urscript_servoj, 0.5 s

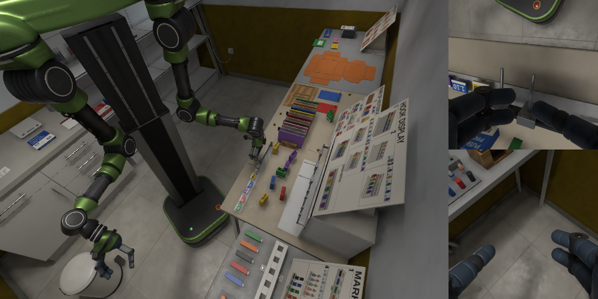R joints 46 -17 114 52 -85 50, 430 -400 195, 60 -22 -77, -34 -94 0, 64, tips 0 -41 145, 12 40 146, -12 40 146. L joints 35 -14 99 -19 -79 -100, 327 381 62, 16 -30 -94, -34 88 -34, 16, tips 0 17 129, 12 -16 131, -12 -16 130. Torso joints 811. Base. Camera 829 -101 996, -55 32 -77, 61 78 -12
servoj([0.7985, -0.2888, 1.9831, 0.9153, -1.4838, 0.8739]) # right
rq_move(126) # right
set_thumb([0.000, -0.041, 0.145]) # right
set_index([0.012, 0.040, 0.146]) # right
set_middle([-0.012, 0.040, 0.146]) # right
servoj([0.6141, -0.2370, 1.7331, -0.3386, -1.3868, -1.7495]) # left
rq_move(222) # left
set_thumb([0.000, 0.017, 0.129]) # left
set_index([0.012, -0.016, 0.131]) # left
set_middle([-0.012, -0.016, 0.130]) # left
set_torso([0.811])
set_base([0.000, 0.000, 0.0000])

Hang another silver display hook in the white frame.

rq_move(125) # right
servoj([0.6127, -0.2202, 1.6639, -0.3424, -1.3402, -1.7224]) # left
set_thumb([0.000, 0.018, 0.129]) # left
set_index([0.012, -0.016, 0.130]) # left
set_base([0.000, 0.000, 0.0001])
